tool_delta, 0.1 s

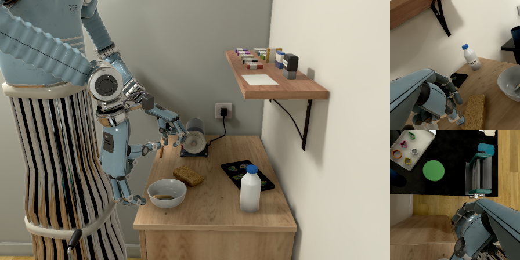R -114 359 621, 55 50 67, -32 87 -39, 108, tips 16 23 127, 26 156 127, 7 155 128, -9 63 71, -21 61 63. L -94 474 1050, -4 99 -12, -96 0 27, 22, tips 16 -70 129, 26 -108 128, 7 -109 128, -9 -63 71, -21 -61 62. Camera 616, 0 38 93, 100 1 0

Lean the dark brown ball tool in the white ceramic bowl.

R500500500500500500500t500500500i500500500m500500500r500500500l501500500 L478537531500504496501t500500500i500500500m500500500r500500500l501500500
